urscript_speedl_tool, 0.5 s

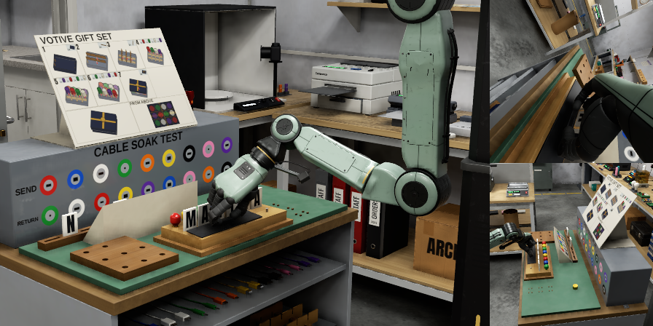R -47 567 1755, -36 87 34, -66 2 -75, 21, tips 22 28 129, 24 81 130, 8 54 76, -14 52 67. Base. Camera 627, 0 24 97, 100 -1 0

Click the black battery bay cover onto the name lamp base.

speedl(in_tool([0.008, -0.003, 0.002, 0.00, 0.21, 0.00]), a=5)
rq_move(243)
set_thumb([0.001, 0.010, -0.003])
set_index([0.002, -0.011, -0.007])
set_middle([0.000, 0.000, 0.000])
set_ring([0.000, 0.000, 0.000])
set_base([0.000, 0.000, 0.000])
